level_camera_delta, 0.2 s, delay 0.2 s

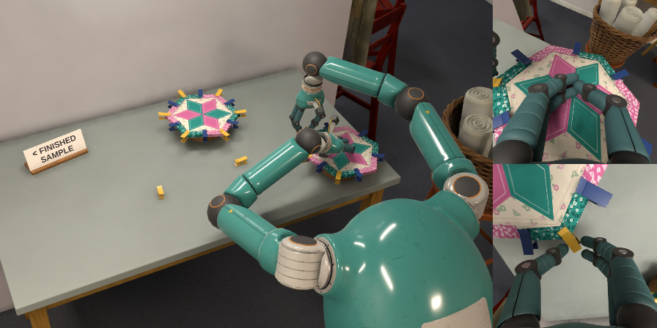R 250 1309 1635, 0 100 -1, -93 0 -35, 18, tips 0 -18 145, 12 17 147, -12 17 147. L 358 1296 1541, 57 55 61, 77 -12 -62, 0, tips 0 6 143, 12 -2 146, -12 -2 143. Base. Camera 2182, 3 67 74, 100 -5 0

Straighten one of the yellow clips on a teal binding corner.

R500501501500500500484t500508500i500490500m500490500 L500516498497500501500t500500500i500500500m500495503 B500500500
